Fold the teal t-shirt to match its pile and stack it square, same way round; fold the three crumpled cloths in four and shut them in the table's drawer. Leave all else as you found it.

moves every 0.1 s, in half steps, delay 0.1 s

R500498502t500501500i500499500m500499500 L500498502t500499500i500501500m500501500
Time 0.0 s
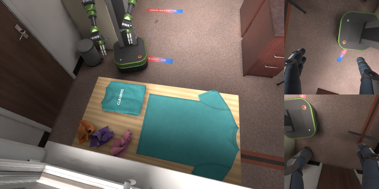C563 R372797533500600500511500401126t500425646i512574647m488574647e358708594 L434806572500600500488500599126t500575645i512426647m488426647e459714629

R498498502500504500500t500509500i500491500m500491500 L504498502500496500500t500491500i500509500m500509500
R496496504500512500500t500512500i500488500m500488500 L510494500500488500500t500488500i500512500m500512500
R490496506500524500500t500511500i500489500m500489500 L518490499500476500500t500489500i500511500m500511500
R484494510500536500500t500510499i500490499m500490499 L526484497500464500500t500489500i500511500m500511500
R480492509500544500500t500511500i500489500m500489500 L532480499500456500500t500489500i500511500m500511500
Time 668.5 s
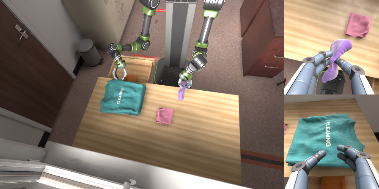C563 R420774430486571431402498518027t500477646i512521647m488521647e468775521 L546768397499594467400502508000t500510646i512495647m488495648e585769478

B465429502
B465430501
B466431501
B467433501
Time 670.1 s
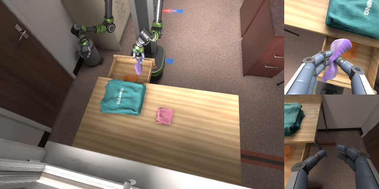C563 R338774494487571431401498516027t500477646i512521647m488521647e384775586 L464768463499594467400502507000t500510646i512495647m488495648e502769544

B489479500
B492484501
B495488501
B497493500
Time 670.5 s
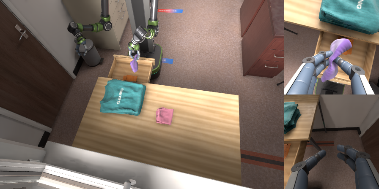C563 R330774500488571431401498516027t500477646i512521647m488521647e376775592 L456768469500594467400502506000t500510646i512495647m488495648e494769550

hold
hold
hold
hold
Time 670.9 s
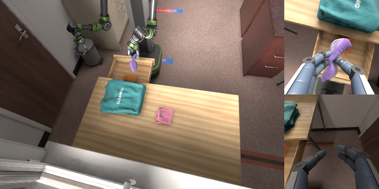C563 R328774501487571431401498516027t500477646i512521647m488521647e374775593 L454768470499594467400502506000t500510646i512495647m488495648e492769551

hold
hold
hold
L491504507
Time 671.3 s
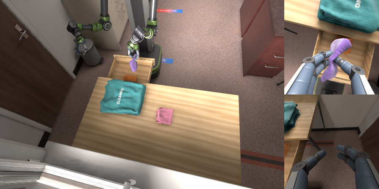C563 R328774501487571431401498516027t500477646i512521647m488521647e374775593 L454768470499594467400502506000t500510646i512495647m488495648e492769551

L479510514500502500500
L460518526500504500500
L445522534500506500500
L438526539500506500500
